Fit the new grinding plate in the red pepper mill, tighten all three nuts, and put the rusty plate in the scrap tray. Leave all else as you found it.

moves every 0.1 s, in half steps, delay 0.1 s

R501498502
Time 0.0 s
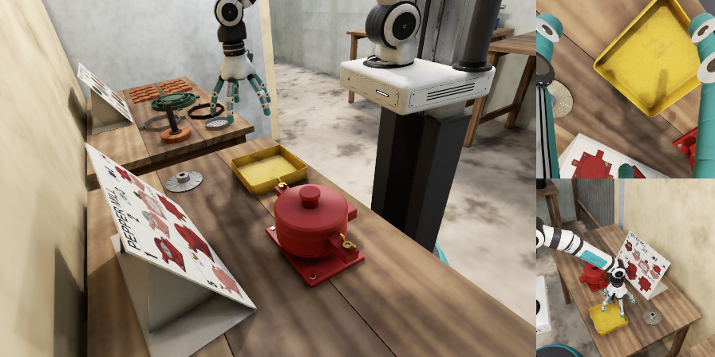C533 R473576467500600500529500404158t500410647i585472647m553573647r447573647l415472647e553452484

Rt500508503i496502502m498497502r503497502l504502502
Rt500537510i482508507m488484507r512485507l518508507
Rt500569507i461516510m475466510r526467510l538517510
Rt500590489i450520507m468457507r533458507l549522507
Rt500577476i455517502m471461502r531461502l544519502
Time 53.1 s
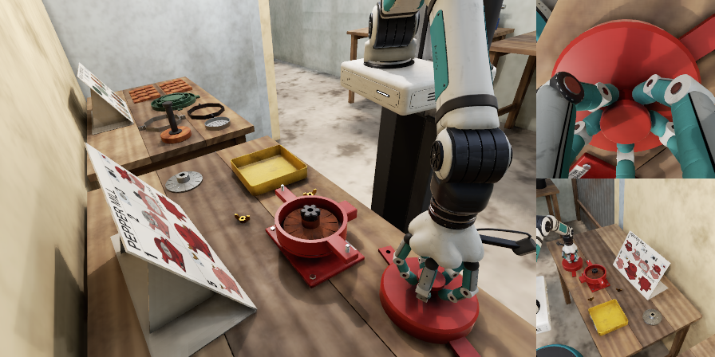C533 R559616335500600500402500479035t500476645i523493645m515521645r484522646l476492646e572490414

R501478504t500489500i511496500m506508500r495508500l490497500
R500460504t500483501i515495501m509512501r492512500l485496500
R496446506500506500500t500487501i513496501m508511501r492511500l487496500
R483444517500524500500t500495501i506498501m504505501r496505500l494498501
R469446531500546500500m501500501r500500501l500500501
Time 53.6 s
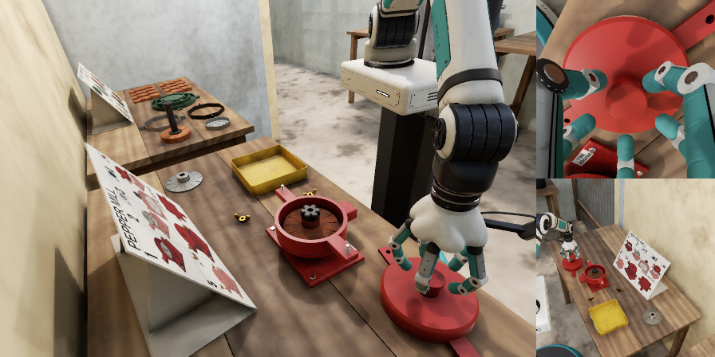C533 R558607336500600500401500483065t500459646i537488646m523533646r476533646l462488646e572486417

R451450545500568500500i499500500m499498500
R436458557500586500500r501498500
R430468563500594500500
R428478564503596501500
R426486565503598501500
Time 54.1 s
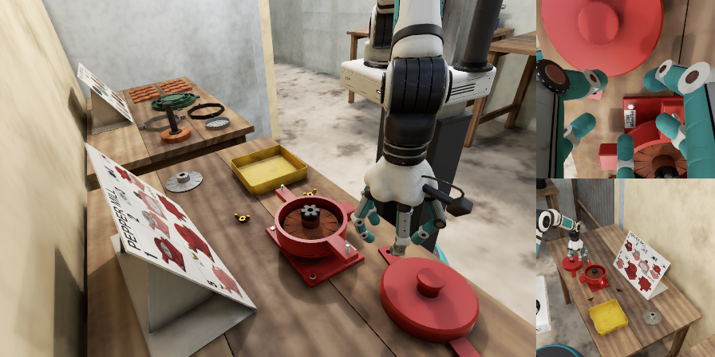C533 R542596350500600499416501555062t500461646i537488646m523532646r477531646l463488647e567474428

R425492567500598500500
R423492568500598500500
R425492567501596502500
R430492563501592502500
R437494558500582500500
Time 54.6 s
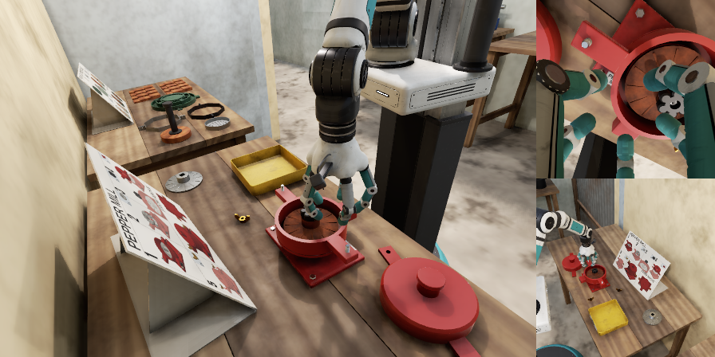C533 R521594368500600500494500600062t500461646i537488646m523531646r477531646l463488647e559468438

R453496544502560499500
R472496528503538501500
R488496513501518502500
hold
hold
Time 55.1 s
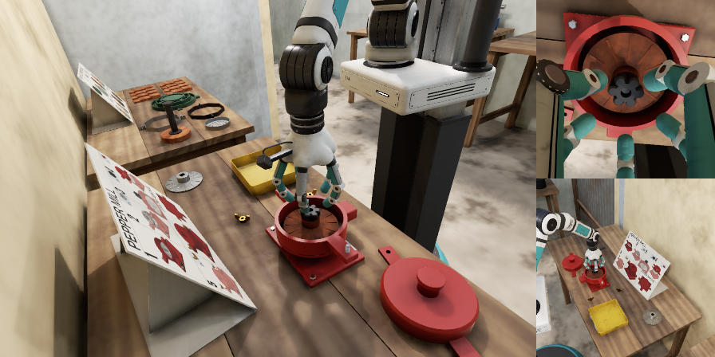C533 R511594376500600500535500594062t500461646i537488646m523531646r477531646l463488647e554466442

hold
R503502501
R503510501
R501520502
R501528504
R501532504
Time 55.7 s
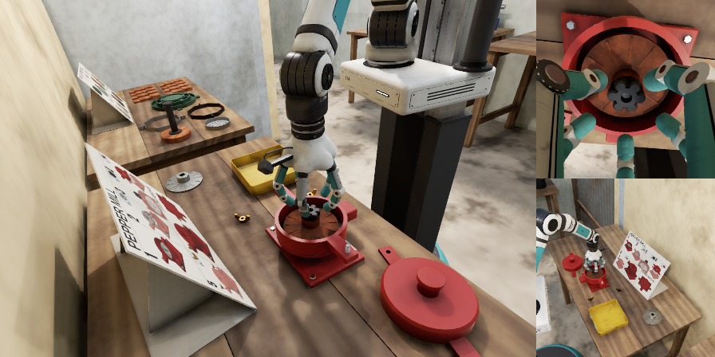C533 R512597376500600500535500594062t500461646i537488646m523531646r477531646l463488647e554467441

R501530502
R501522502
R501514502
hold
hold
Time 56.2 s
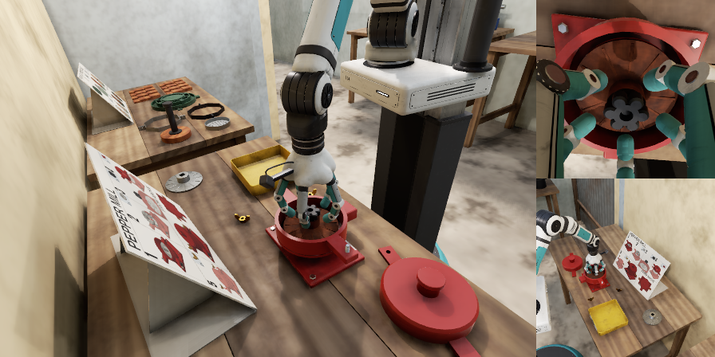C533 R512604376500600500535500594062t500461646i537488646m523531646r477531646l463488647e552471438

hold
Rt500503500i497501500m498498500r502498500l504501500
Rt500506500i494502500m496495500r504495500l507502500
R501498504500498500500t500509500i491503500m494492500r506492500l510503500
Rt500510500i490503500m493491500r507491500l511504500
Rt500510500i490503500m496494500r506492500l505502500
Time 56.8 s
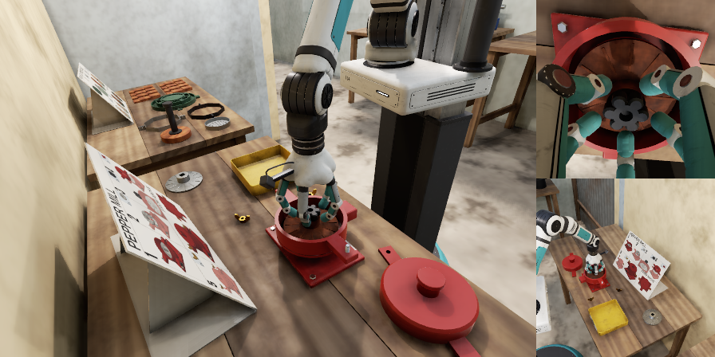C533 R512604376500600500534500594048t500468646i531490647m519526647r481526647l470490647e552471438

Rt500504500i495502500m497496500r503496500l505502499
Rt500500499i499501500m499499500r500499500
R503498501500490500500t500511495i484505492m490485492r509487492l517505492
R503498501500454500500t500521489i472509482m483475482r517477483l528509483
R501498502500416500500t500518491i474508484m484477484r516480485l524507486
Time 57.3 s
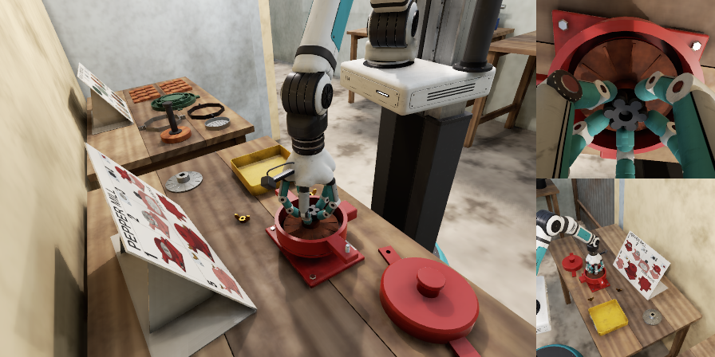C533 R512604376500600500526499597035t500474646i526492647m515522647r485519646l478493646e552471438

R501496502498400501500m486478485r515483487l522506487
R501496502498396501500t500519490i471508482m484474482r518480484l525507484
R501496502500396500500t500521488i468509479m483472479r520478481l528508481
R501496502500396500500t500522487i467509478m482470478r521479481l529508480
R501496502500396500500r522480481
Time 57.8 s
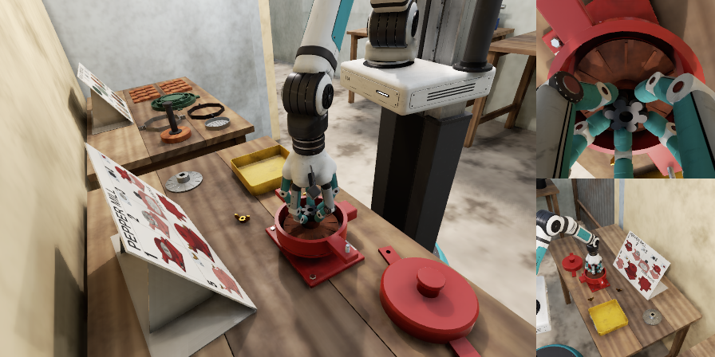C533 R512604376500600500436500577032t500475645i525493646m514522646r485517645l479494645e552471438

R501494502500396500500
R501494502500396500500
R501496502500396500500i466509477m483469477r523480481
R501494502500396500500
R500494500500396500500
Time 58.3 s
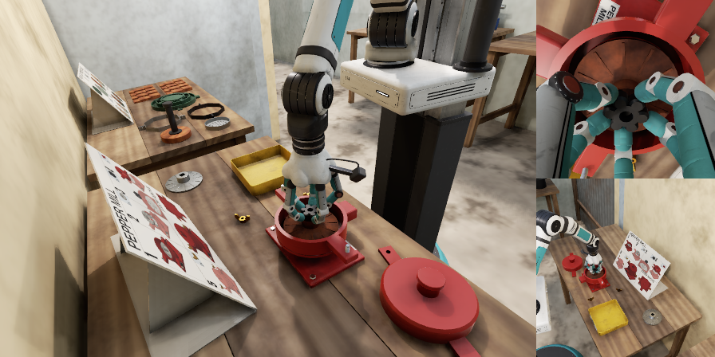C533 R512604376500600500401500489032t500475645i525492646m514521646r485517645l479494645e552471438

R502496499500396500500t500522487r523481481
R503494501500396500500
R503494501500396500500
R503496501500396500500
R503496501500396500500i465510476m482469476r524482481l528507481
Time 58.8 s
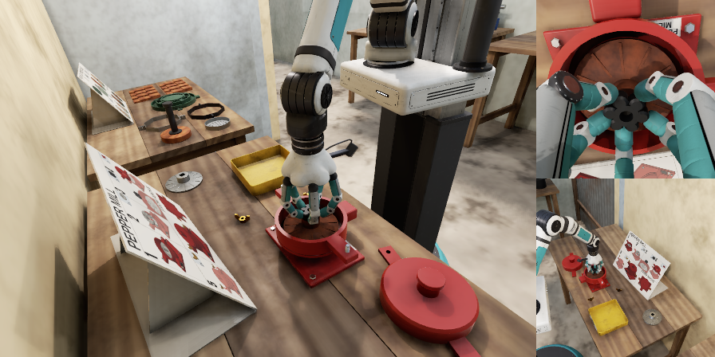C533 R511604376500600500455500411032t500475645i525492646m515521646r486517645l479494645e552471438

R503494501500396500500
R503494501501396502500
R503496501501396502500i466510477l528506482
R503494501500396500500
R503494503500396500500r524483482
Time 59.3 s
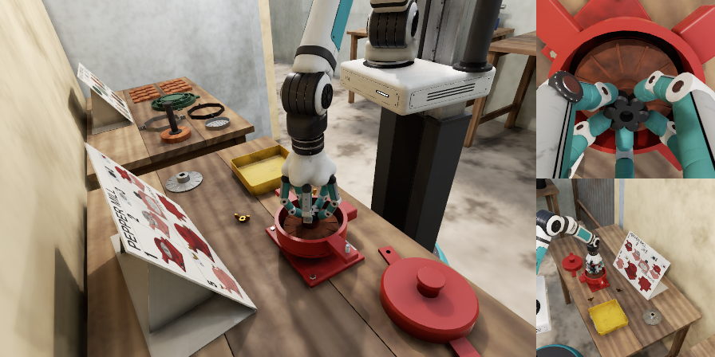C533 R511604376500600500550500414032t500475645i525491646m515521646r486517645l479494645e552471438

R503496503500396500500
R503496503500396500500
R503494503500396500500l527505483
R503494503498396501500
R501496504498396501500
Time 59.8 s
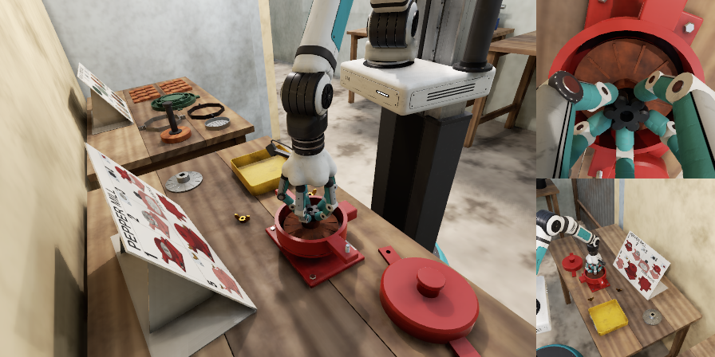C533 R511604376500600500600500495032t500475645i526491646m515521646r486517645l479494645e552471438

R501496504500396500500r524484483l527504484
R501494504500398500500
R501496504500428500500
R501496504500470500500
Rm482470477r524486484l526503485
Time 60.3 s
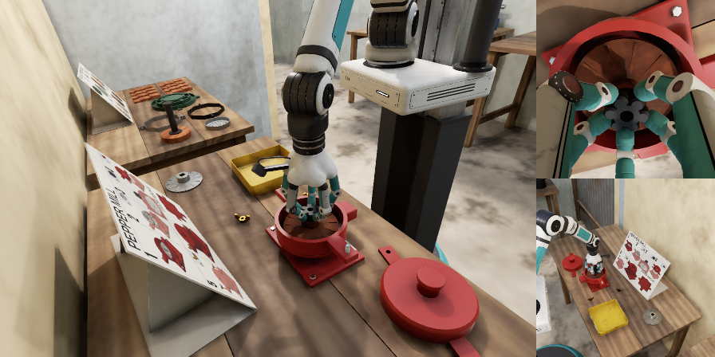C533 R512604376500600501572500569032t500475645i526491646m515521646r487518645l479494645e552471438

Rt500516492i473508484m487475484r520492490l518500491
Rt500514493i477507487m488479487r515492492l514501493
Rt500506497i489504495m494490495r507496497l507500497
Rt500501500i500501500m499500500r500499500l501500500
Rt500500499r500500499l500500499
R499496503500502500500i500501500m500501500l500500499
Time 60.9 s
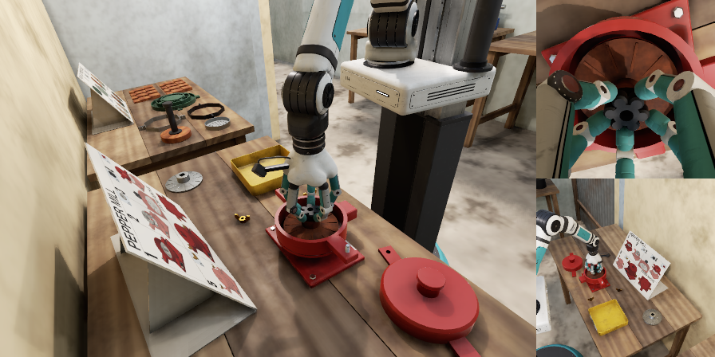C533 R512604376500600500572500570036t500473646i527490647m517522647r485518646l478494646e552471438

Rt500500499i500500499r500501499
R501498504500504500500t500499500i501500500m501501500r500501500l500499500
R501498504498506501500t500494500i505499499m503504499r497506500l495496500
R501496502498510501500t500492501i505499500m503505500r496508501l491494501
R501496502500540500500m503504500r496507501l490494501
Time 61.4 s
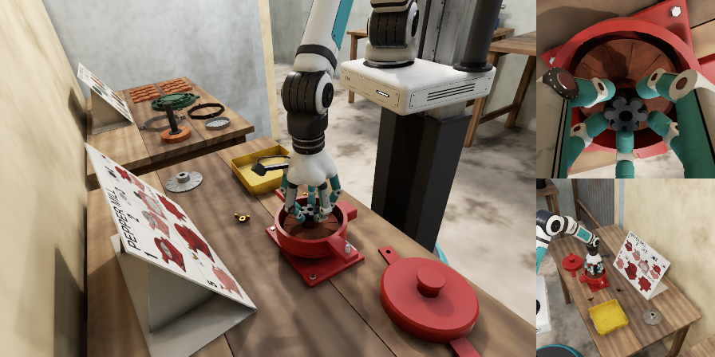C533 R512604376500600500575500567043t500469645i530490646m518525646r483522645l474493646e552471438

R503498501500578500500t500498501m501502500l494497501
R503500501500598500500l498500500
R501498504500602500500l501501500
R501498504500604500500
R501498502500604500500
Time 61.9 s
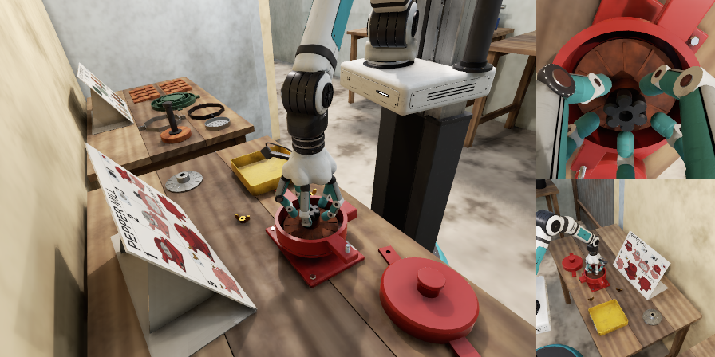C533 R512604376500600500600500494052t500466647i532489646m520527646r480527646l467489646e552471438

R501498502500604500500
R501496502500604500500
R501496502500604500500
R501498502500602500500
R501498504500602500500
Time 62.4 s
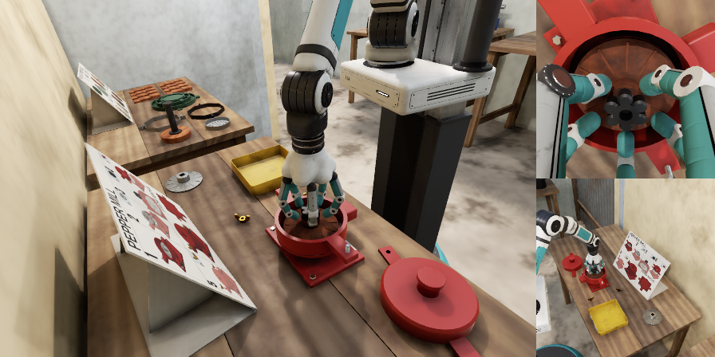C533 R511604376500600500549500413052t500466647i532489646m520527646r480527646l468490646e552471438

R503498503500604500500
R503498501500604500500
R501498502500604500500
R501498502500604500500
R501498502500604500500
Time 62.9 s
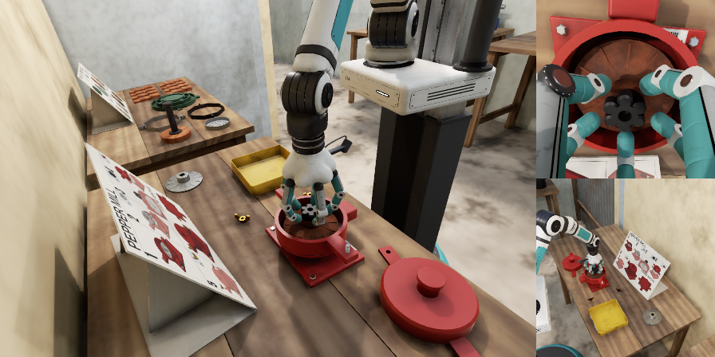C533 R512604376500600500454500411052t500466647i532489646m520527646r480527646l468490646e552471438

R501498502500604500500
R501498504500604500500
R501496504500604500500
R501496502501602502500
R501498502501602502500
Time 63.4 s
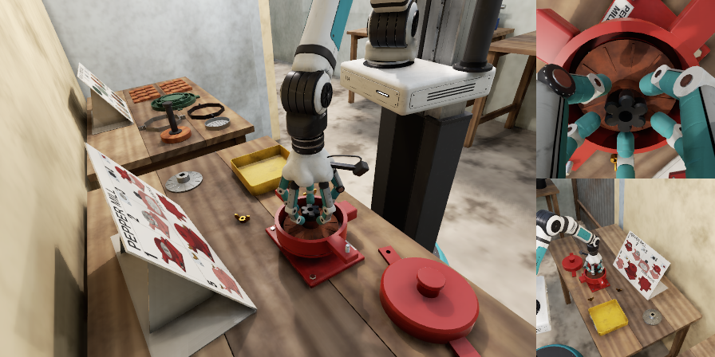C533 R512604376501600500401501490052t500466647i532489646m520527646r480527646l468490646e552471438

R501498502498604501500
R501498504498604501500
R501498504500604500500
R503498501500604500500
R501498502500580500500
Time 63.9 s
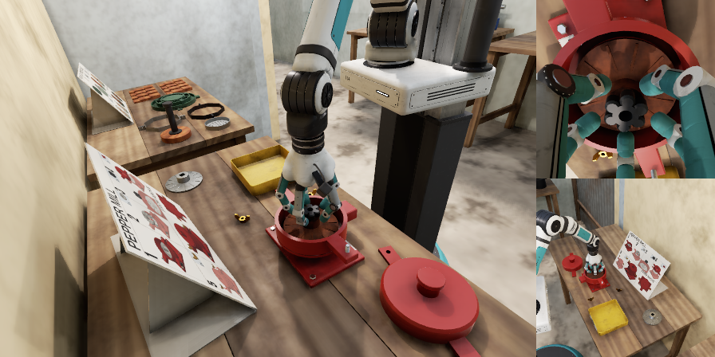C533 R512604376500600500437500578052t500466647i532489646m520527646r480527646l468490646e552471438

R501498502500538500500
hold
hold
Rt500502500i499500500m500499500r500499500l501500500
R501496504500498500500t500505500i496501500m498496500r502497500l505501500
Rt500508500i492503500m495493500r505494500l508503500
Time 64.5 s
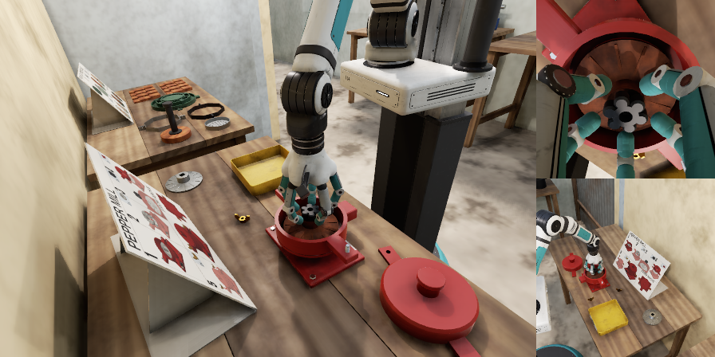C533 R512604376500600500460500592051t500467647i532489646m520527646r480527646l468490646e552471438

R501498502498498501500t500505500i496501500m497497500r505493500l504502500
Rt500505500i496502500m497496500r503497500l505502500
R503498503500496500500t500502500i498501500m500499500r499500500l501500500
R503498501500492500500t500508496i488504495m493490495r507491495l512504495
R501498502500484500500t500517491i475508486m484479486r515479486l524508486
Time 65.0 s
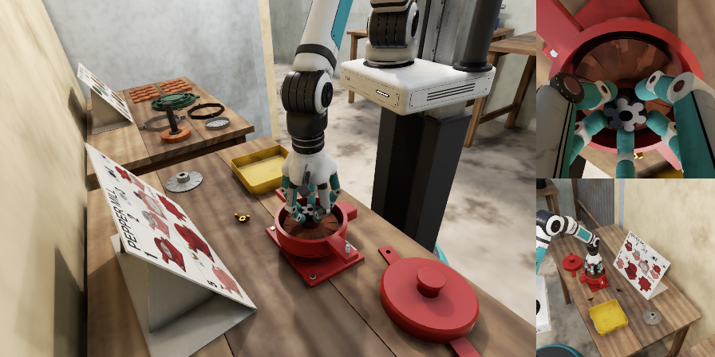C533 R512604376500600500457500590039t500474647i527492647m517523647r483523647l475492647e552471438

R501498502500450500500m484478485r516479486
R501496502500414500500i478507487m486479486r515481487l520508488
R501496502500398500500i477507486m486478485r517481486l519511487
R501496502500396500500t500517490i473508483m483475482r520479483l523513484
R501496502498396501500t500519489i470508481m482473480r521477481l525514482
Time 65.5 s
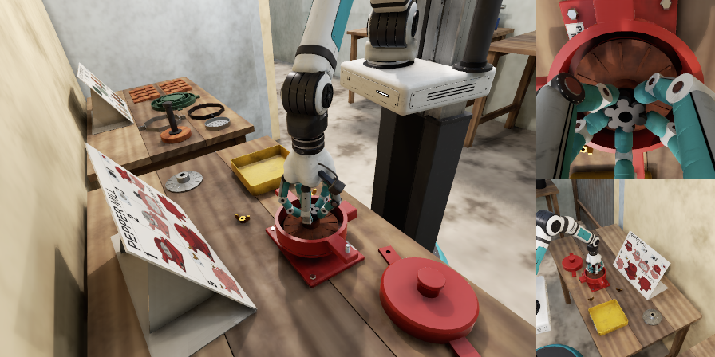C533 R512604376500600501410500545034t500477645i524493645m515522646r483520645l479491645e552471438

R501494502498396501500r522476480l525515482
R501494502500396500500t500520489i469509480m481472479
R501494502500396500500
R501494502500396500500
R501494502500396500500t500519489r522477480l524516482
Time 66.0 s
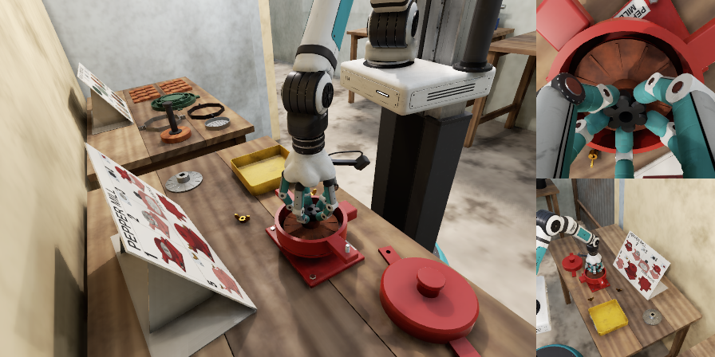C533 R512604376500600500414500449033t500477645i524493645m515522646r484520645l479491645e552471438

R503496501500396500500
R503496501500396500500i470508481m482473480r522478481l523517483
R503494501500396500500
R503494501500396500500
R503496501500396500500
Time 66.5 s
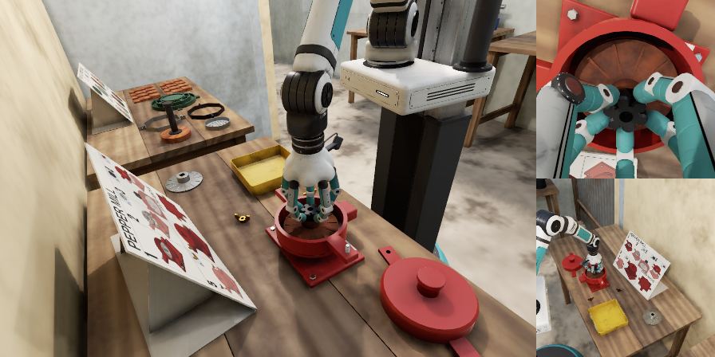C533 R511604376500600500495500400033t500477645i524492645m516521646r485520645l479492645e552471438

R503496501500396500500
R503494501500396500500
R503494501500396500500
R503496501500396500500t500518489i470509480m480473479r522477480l522517483
R503496501500396500500
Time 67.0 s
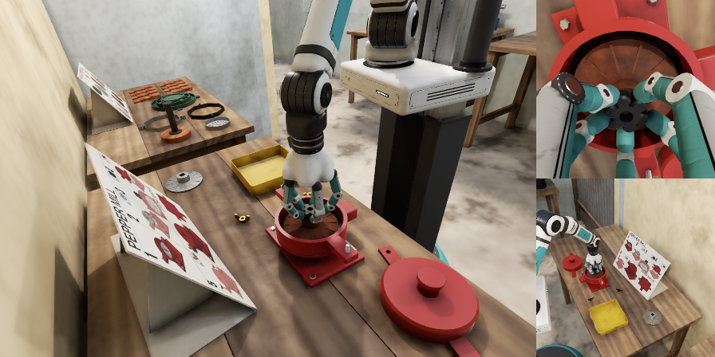C533 R511604376501600500581500441033t500477645i524492645m516521646r485520645l479492645e552471438

R503494503500396500500
R503494503498396501500
R503496503498396501500i469510479m480472478r523476479l523518482
R503494503500396500500
R503494503501398502500
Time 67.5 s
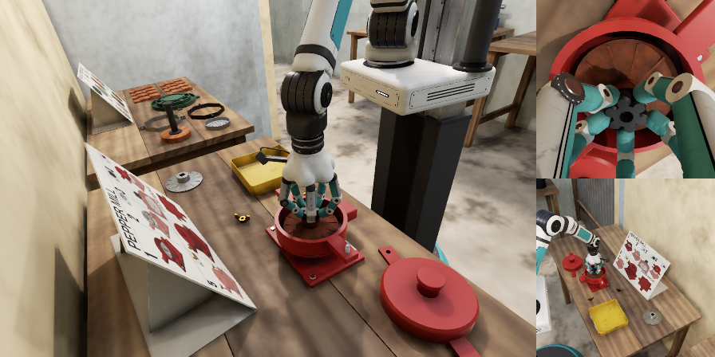C533 R511604376500600500593500536033t500477645i524492645m516521646r485520645l479492645e552471438

R503496503500432500500
R501496504500474500500
hold
hold
Rt500511495i479507489m486482489r515484489l515509491
R501496504498502501500t500502499i496501499m497497499r503497499l503502499
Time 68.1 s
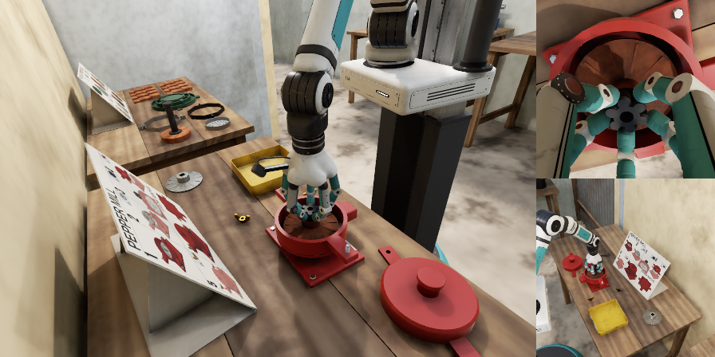C533 R512604376500600501571500570034t500477645i524492645m517521646r485521645l479493645e552471438

Rt500499500i501500500m501500500r500501500l499500500
R501496504500502500500
Rt500500499i500500499m500500499r500500499
R501498504500504500500t500500499i500500499m500500499r500500499l500501499
R501498504500508500500t500497499i503499499m502503499r498503499l497500499
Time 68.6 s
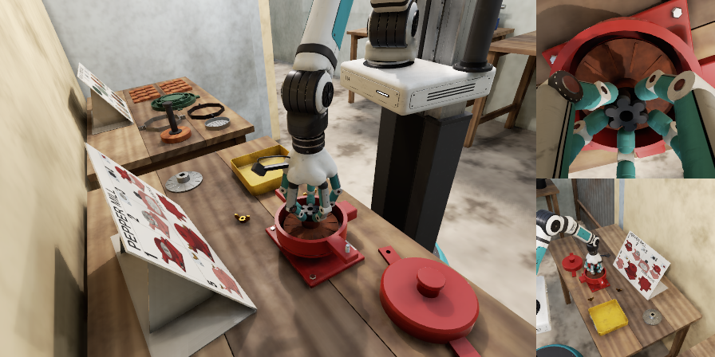C533 R512603376500600500573500569039t500475645i527491646m518523646r484523646l477491645e552471438

R501496502500516500500t500493500i506499500m503505500r496505500l491498500
R501496502500550500500t500491501i506499501r496505501l489498501
R501498502498586501500t500494502i503499501m501502501r498503501l493498502
R501498502498600501500t500498501i501500501r499501501
R503498501500604500500l500500501
